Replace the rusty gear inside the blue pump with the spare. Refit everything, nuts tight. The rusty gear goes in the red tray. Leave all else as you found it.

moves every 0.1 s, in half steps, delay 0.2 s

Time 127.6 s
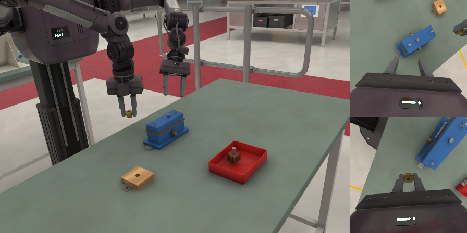C525 R457607487499600500600501508026e400501460 L489608529495587452410474464054e483524634

R542524512499464498500 L500516544522438514500
R516528502501476497500 L498520540524438514500
R501520497501488497500 L498524534524440514500
R497506497 L496528530522438514500e532490458
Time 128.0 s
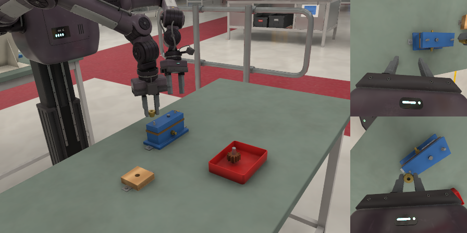C525 R471612490499600500593501537026e408504470 L491611540504594466440476424054e484524633

R496500500500500500500 L492534527522438514500e533488451
R496498502 L493538523521440513500e534492443
L491540519521442513500
L489536514520448511500
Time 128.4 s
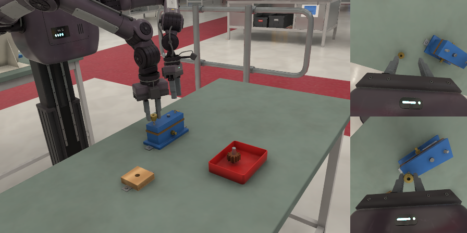C525 R471614490500600500591500540026e408505470 L490619546505599488489488401054e490523623

L490526507514462507500
L493516503509478505500
L495506502503490503500
hold
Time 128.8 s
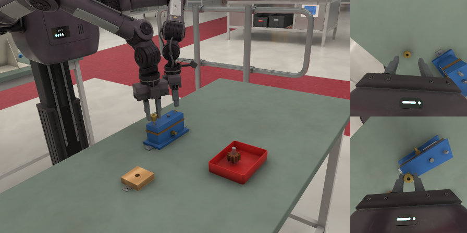C525 R471614490500600500591500540026e408505470 L489625548501600499517499401054e494523614

hold
hold
hold
R496504500
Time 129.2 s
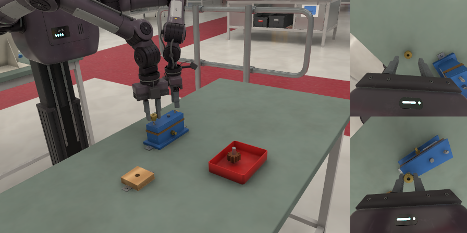C525 R471614490500600500592500540026e408505470 L489626549500600500520500402054e494523614

R496508500
R497510499
R498510501
R496510502
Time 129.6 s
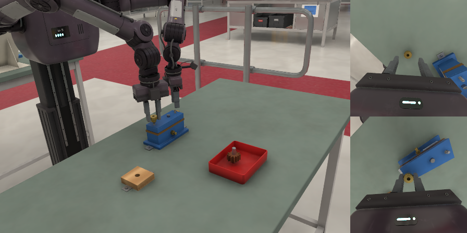C525 R471616490500600500592500540026e409506470 L489626549500600500520500402054e494523614

R496508500
hold
hold
hold
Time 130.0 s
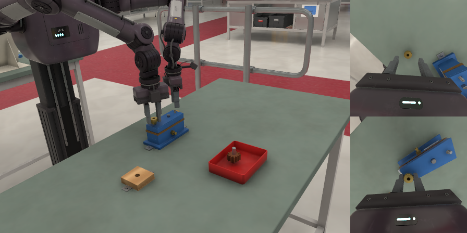C525 R471617490500600500592500540026e409507470 L489626549500600500520500402054e494523614

R496502500500544500500
R496502502500588500500
R496504502500604500500
R496504502500604500500
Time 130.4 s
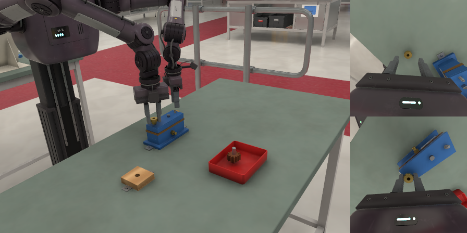C525 R471617490500600500600500500026e409510468 L489626549500600500520500402054e494523614

R496502502500604500500
R498502501500606500500
R498502501499606498500
R497502499499606498500
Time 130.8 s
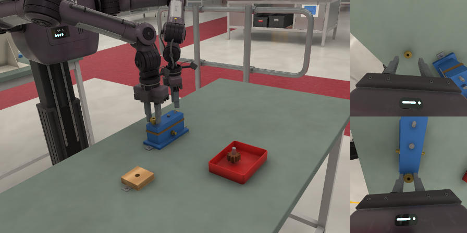C525 R471617490499600500577500436026e408517465 L489626549500600500520500402054e494523614

R497502499500606500500e500522496
R497502499499606498500e500514500
R497502499499606498500e501506502
R497502499500606500500e503504503
